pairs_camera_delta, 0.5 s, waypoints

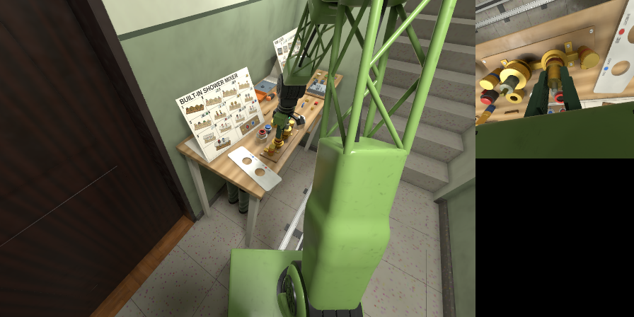R 194 -105 834, 0 66 76, -57 62 -54, 21. Camera 641, 0 -66 -75

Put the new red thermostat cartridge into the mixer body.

position x=+0 y=+7 z=+8 rotation rx=+0.1 ry=+0.0 rz=+0.0 grip=-21
